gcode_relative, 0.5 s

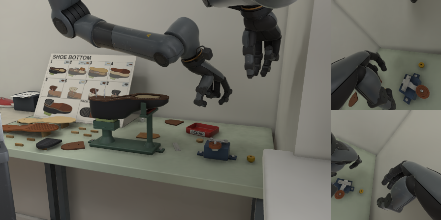R 465 -122 265, 0 0 -100, 97 23 0, 32, tips 17 22 124, 26 71 125, 6 71 124, -13 40 66. L 471 21 150, 0 0 -100, -100 -3 0, 28, tips 17 -16 108, 27 -77 109, 6 -43 75, -13 -40 67. Camera -98 -533 338, 57 78 -25, 81 -59 1

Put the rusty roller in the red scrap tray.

T1 G91 G1 X-2.1 Y-0.5 Z5.5 A0.0 B0.0 C0.0 S32.3
T2 G91 G1 X-24.9 Y-40.1 Z-48.5 A-0.1 B-0.2 C-2.6 S27.6
